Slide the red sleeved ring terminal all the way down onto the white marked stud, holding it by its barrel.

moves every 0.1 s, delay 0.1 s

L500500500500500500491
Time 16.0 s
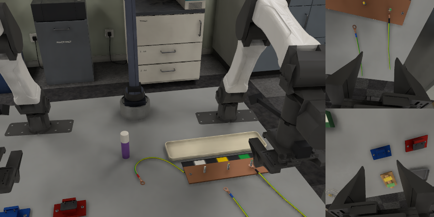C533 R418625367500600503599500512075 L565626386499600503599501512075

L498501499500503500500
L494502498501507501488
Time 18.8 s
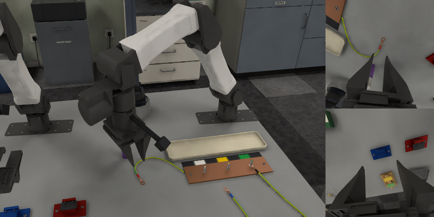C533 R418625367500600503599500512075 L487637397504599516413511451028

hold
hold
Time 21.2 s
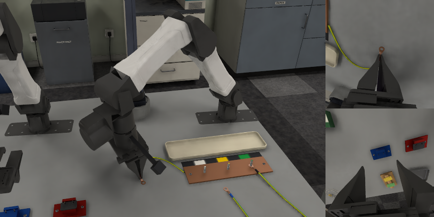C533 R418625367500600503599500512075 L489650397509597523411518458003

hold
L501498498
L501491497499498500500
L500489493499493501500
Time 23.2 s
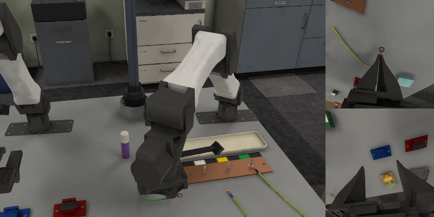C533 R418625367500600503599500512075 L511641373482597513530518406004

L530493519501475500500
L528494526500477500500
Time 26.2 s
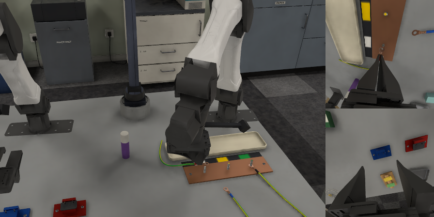C533 R418625367500600503599500512075 L526642402489597521497521402004

L497505500501500501500
L498505500
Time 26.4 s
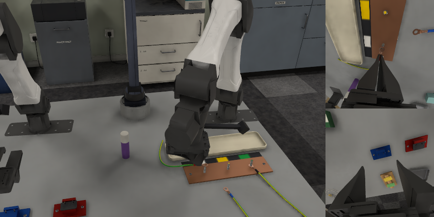C533 R418625367500600503599500512075 L526643402488597521497520402004

L497505500501500501500
L497504500501501501500
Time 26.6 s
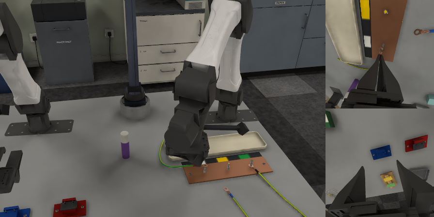C533 R418625367500600503599500512075 L526644402488597522497521402004

hold
L499504500501501501500
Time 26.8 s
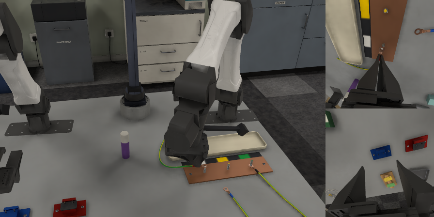C533 R418625367500600503599500512075 L525644402488597522496522403004

L499504499501502501500
hold
L498504500501501500500
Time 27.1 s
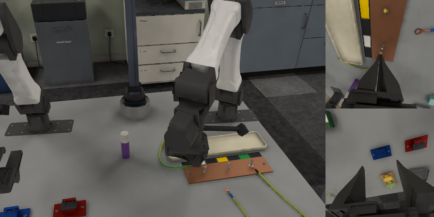C533 R418625367500600503599500512075 L526644402488597522496522403004

hold
L498503500501500501500
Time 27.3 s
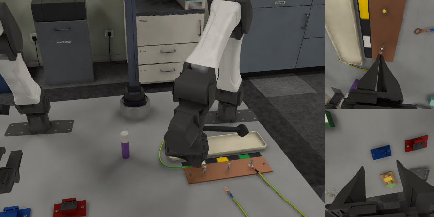C533 R418625367500600503599500512075 L526644402488597523495522403004

hold
L498503500
L498505499500500500500
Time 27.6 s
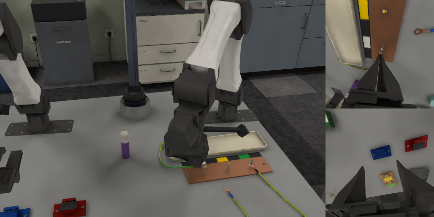C533 R418625367500600503599500512075 L526644402488597523495522403004

L498507500499500500500
L501510501499500500500
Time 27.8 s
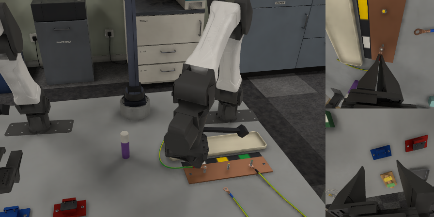C533 R418625367500600503599500512075 L525645402489597522495522403004

L501512502499500499500
L500510502499501499500
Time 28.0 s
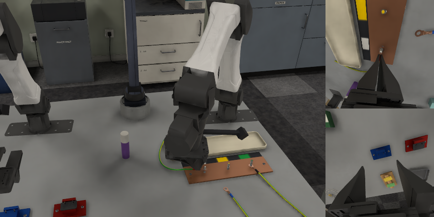C533 R418625367500600503599500512075 L526647402489597521495521402004

L501508501
L501505501500500499500
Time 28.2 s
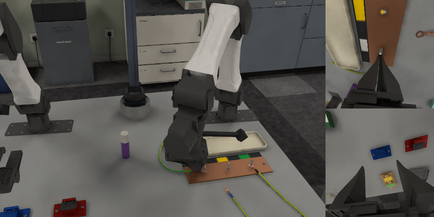C533 R418625367500600503599500512075 L526649402489597520495520402004

hold
hold
L501504502501500499518
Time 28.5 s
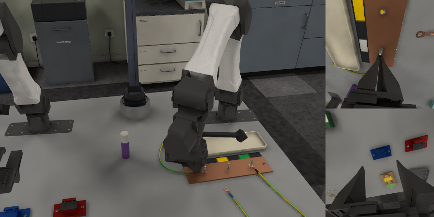C533 R418625367500600503599500512075 L526649402489597520495520402004

hold
hold
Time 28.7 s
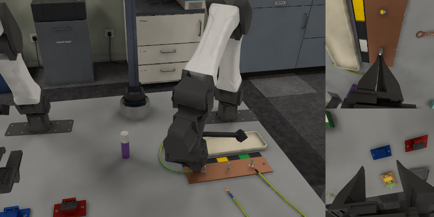C533 R418625367500600503599500512075 L526649402489597521495520402005

L502504498
L501500498
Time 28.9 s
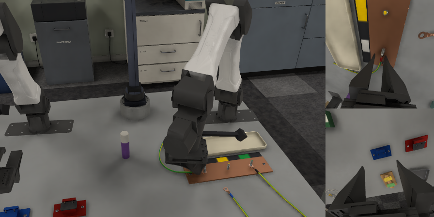C533 R418625367500600503599500512075 L526649403489597522495521402022

L499494497498501500500
L501483496
L501472497498501500503
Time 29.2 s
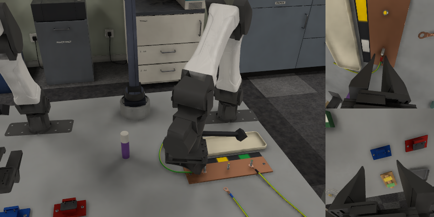C533 R418625367500600503599500512075 L526648403489597522495522402022

L503463503498501500513
L506458511
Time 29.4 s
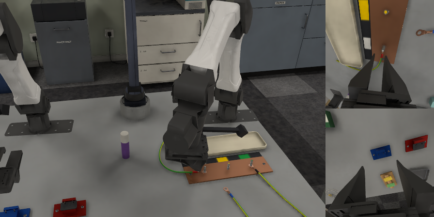C533 R418625367500600503599500512075 L526644402489597522495521402025

L507462516499500500505
L508470515
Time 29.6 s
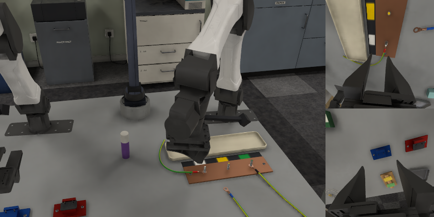C533 R418625367500600503599500512075 L527636404489597521494520402035

L506481511
L502490506
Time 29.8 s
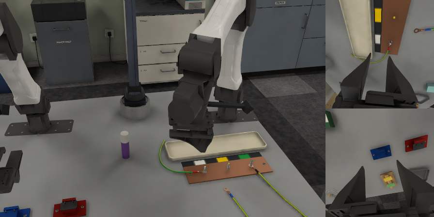C533 R418625367500600503599500512075 L528630407488597521495520402040

L501495501
hold
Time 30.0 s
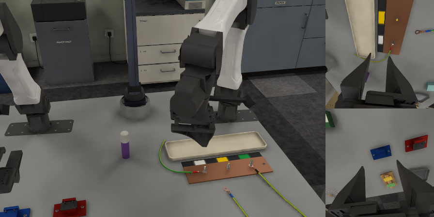C533 R418625367500600503599500512075 L529628409489597521495520402040

hold
hold
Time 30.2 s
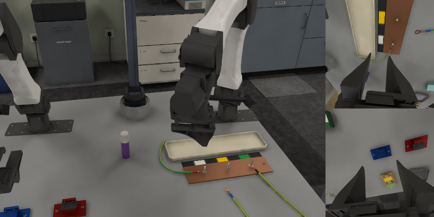C533 R418625367500600503599500512075 L529628409489597521495520402040

hold
hold
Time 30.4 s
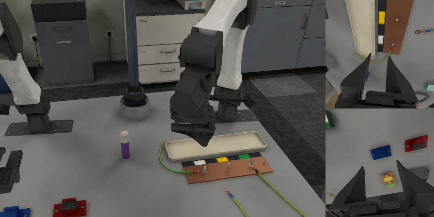C533 R418625367500600503599500512075 L529628409489597521495520402040

hold
hold
